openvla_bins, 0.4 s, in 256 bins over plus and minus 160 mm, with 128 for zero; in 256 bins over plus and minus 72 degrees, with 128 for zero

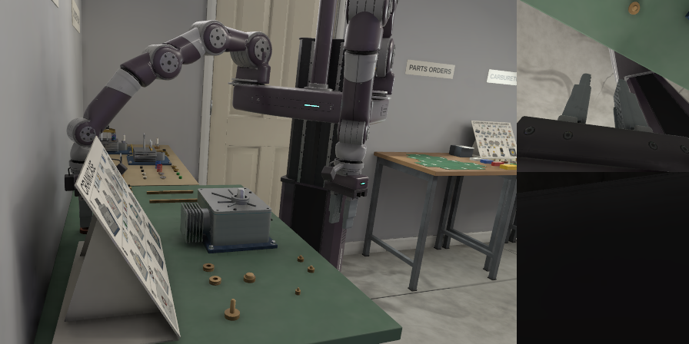R -446 118 1034, -8 97 23, -41 -24 88, 57. L 204 120 990, -8 97 23, -60 -23 77, 32. Base. Camera 426, 8 -97 -23

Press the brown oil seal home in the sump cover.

126 141 132 128 128 128 131 128 128 128 128 128 128 88 128 128 128
